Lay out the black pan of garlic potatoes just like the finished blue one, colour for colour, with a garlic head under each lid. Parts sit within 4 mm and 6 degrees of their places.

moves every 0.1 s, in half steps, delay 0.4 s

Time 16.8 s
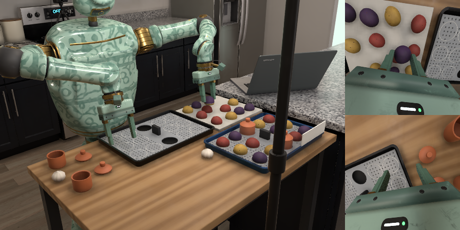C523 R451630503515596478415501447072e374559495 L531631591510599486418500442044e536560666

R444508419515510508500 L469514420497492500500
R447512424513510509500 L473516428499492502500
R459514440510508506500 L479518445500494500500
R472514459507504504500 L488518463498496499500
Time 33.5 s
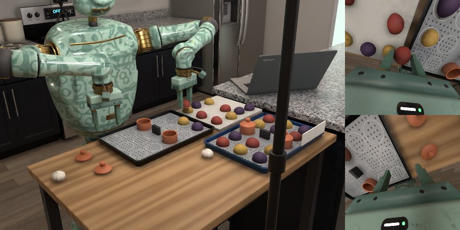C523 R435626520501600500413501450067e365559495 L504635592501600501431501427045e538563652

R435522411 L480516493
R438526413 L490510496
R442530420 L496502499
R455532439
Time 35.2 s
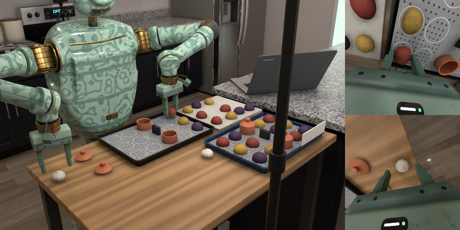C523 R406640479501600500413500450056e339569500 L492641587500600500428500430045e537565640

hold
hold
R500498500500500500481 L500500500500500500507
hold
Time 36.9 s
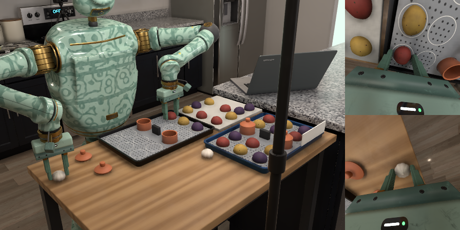C523 R408643480501600500413501450040e342568499 L492643587500600500428501431055e537565640

R592480559 L567478506
R592480559 L571488507
R592482559 L573498505
R592486559 L570506505
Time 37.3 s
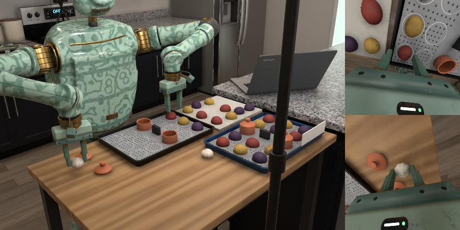C523 R425637490500600499413500450040e357564495 L499634587500600500428500430055e538561648

R592488559 L561512506501500498500
R592488559 L551514505
R592488559 L537516503
R593490558 L524518503
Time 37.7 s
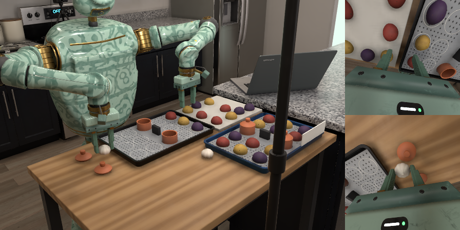C523 R444633503500600499413500450040e377563495 L514632588500600500428500431055e538563656

R593492558 L511512502
R592494556
R589496557
R584498553
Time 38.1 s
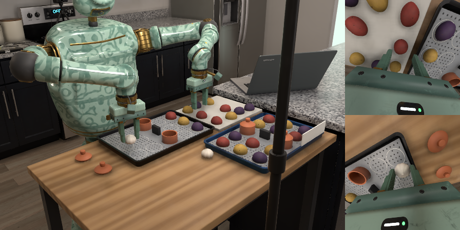C523 R464631516500600500413500450040e398562500 L524636588500600501428500431055e538566658

R567504542
R547508528
R523506513
R507502504
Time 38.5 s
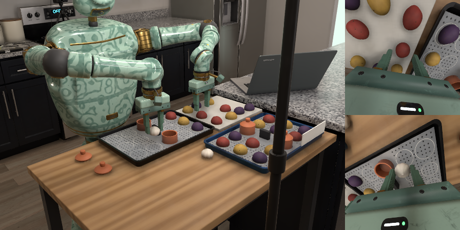C523 R484630528500600500413500450040e418563511 L525637589500600501428500431055e538567658

hold
hold
R498508499 L499520502
R497520500 L499538502
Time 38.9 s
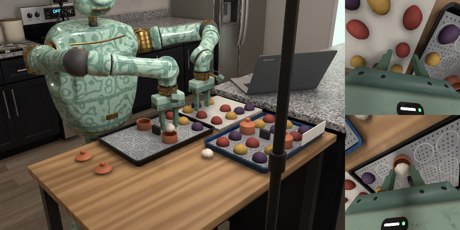C523 R493631534500600500413500450040e423565515 L525637589500600501428500431055e538567658

R497522500 L500542500
R498518499 L500534500
R500510500 L499518502
hold
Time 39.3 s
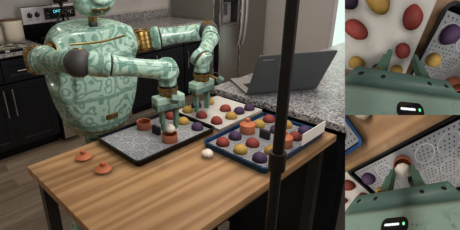C523 R493634534500600500413500450040e424566515 L525641589500600501428500431055e539569658

R499498502 L500498500
hold
hold
hold
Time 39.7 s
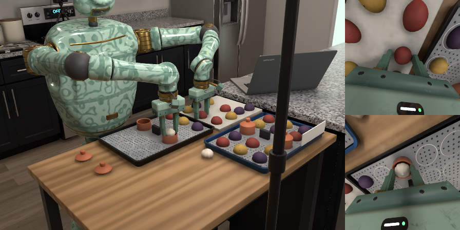C523 R493636534500600500413500450040e424568515 L525646589500600501428500431055e539571657

R499498502500500500510 L499500502500500500487
R499498502500500500509
hold
hold
hold
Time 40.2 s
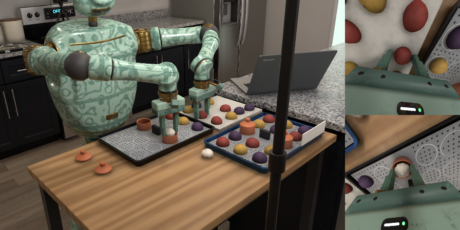C523 R493636534500600500413500450040e424568515 L525646589500600501428500431046e539571657

hold
hold
R500500500
hold
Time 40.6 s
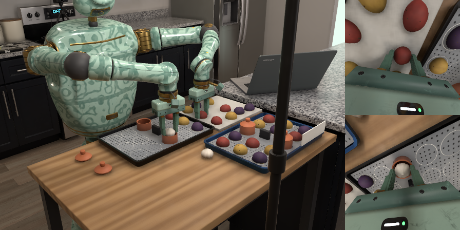C523 R493636534500600500413500450049e424568515 L525646589500600501428500431045e539571657

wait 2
R485490490500500500487 L497486497
R472482478 L495472490
R451480462 L489460477
R434484450 L482458463500498500500
R427486441 L475462446
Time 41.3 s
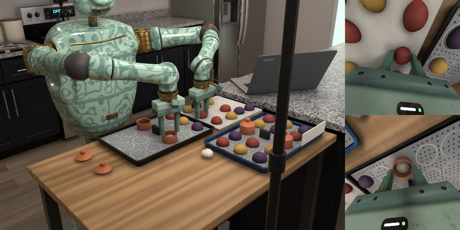C523 R492636534500600500413500450049e423567514 L525646589500600501428500431045e539570657

R422488440 L470470437500498500500
R421492439 L467478431e491474428
R421494439 L466484430500498500500
R421496439 L467490428
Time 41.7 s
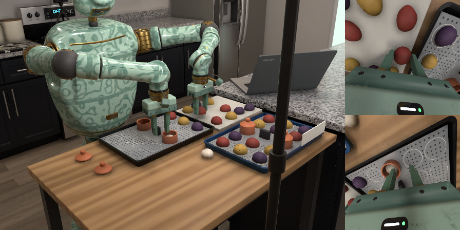C523 R481632525501600500413501450036e410563505 L522638583500600501429500430045e538566650

R422498437 L467494428500498500500
R422502440 L466502430
R424504441 L469506433497498500500
R427510444 L471514440
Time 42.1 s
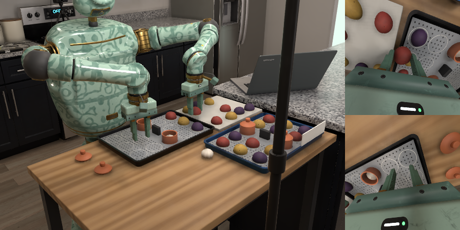C523 R465631511501600500413501450036e392561498 L515634568500600501430501429045e536562633

R434516448 L475520449
R451522462 L484524464500498500500
R467524477 L492524479
R485516490 L498514493
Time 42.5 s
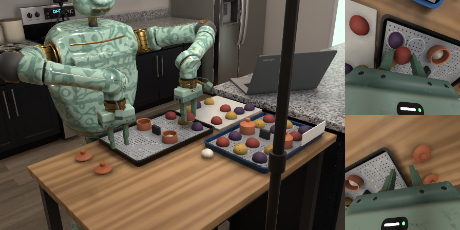C523 R448632498501600500413501450036e375562495 L509634553500600501431501428045e530563618

L500504500
hold
R499500502
R499502502 L499502502
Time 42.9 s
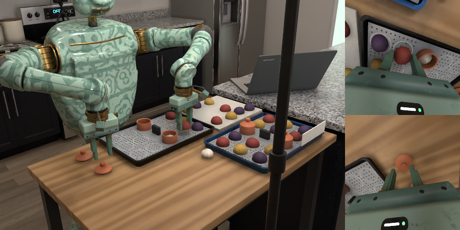C523 R439637491501600500413501450036e368564494 L505640546500600501431501427045e528566612

R499512502 L499510502498500499500
R500524503 L499520502
R500528503 L502522501
R500524500 L502520501
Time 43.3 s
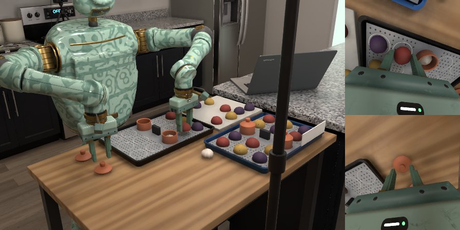C523 R439637491501600500413500450036e368564494 L506640546500600501431501427045e528566612

R500512500
L499502502
hold
hold
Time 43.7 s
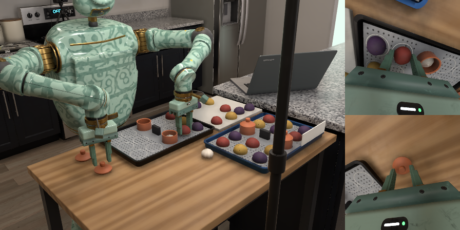C523 R439642491500600500413500450036e369567494 L506644546501600500431501427045e528569612

R499498502500500500476 L500498500500500500507
hold
hold
L499500502
